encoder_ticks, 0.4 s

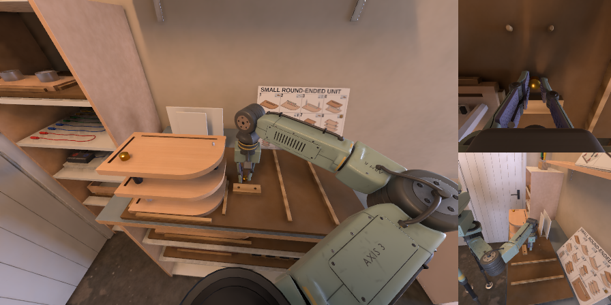R joints 63 102 -79 118 106 -94 56, 641 -19 40, 0 -1 -100, 1 -100 1, 20. Torso joints 600. Base. Head 5 40. Camera 241 7 490, 76 7 -64, 9 -100 0
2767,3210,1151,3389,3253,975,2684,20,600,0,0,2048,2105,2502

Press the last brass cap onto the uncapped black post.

2764,3273,1244,3323,3347,909,2662,0,599,0,0,2048,2105,2502
